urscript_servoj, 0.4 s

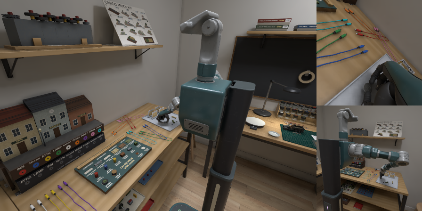R joints 65 83 -106 111 34 -23 51, 431 -330 25, 0 0 -100, 97 24 0, 9, tips 18 29 107, 18 63 108, 6 44 67, -10 41 60, -22 41 54. Torso joints 745. Base. Camera -118 651 680, 48 -78 -40, -85 -53 2
servoj([1.1394, 1.4464, -1.8509, 1.9459, 0.5857, -0.4053, 0.8945])
rq_move(230)
set_thumb([0.018, 0.029, 0.107])
set_index([0.018, 0.063, 0.108])
set_middle([0.006, 0.044, 0.067])
set_ring([-0.010, 0.041, 0.060])
set_little([-0.022, 0.041, 0.054])
set_torso([0.745])
set_base([0.000, 0.000, 0.0000])

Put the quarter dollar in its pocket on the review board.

servoj([1.1512, 1.4569, -1.8387, 1.9899, 0.5941, -0.4451, 0.8937])
rq_move(237)
set_thumb([0.018, 0.031, 0.106])
set_index([0.018, 0.060, 0.106])
set_middle([0.007, 0.044, 0.067])
set_ring([-0.010, 0.042, 0.059])
set_little([-0.022, 0.041, 0.055])
set_base([0.000, 0.000, -0.0001])
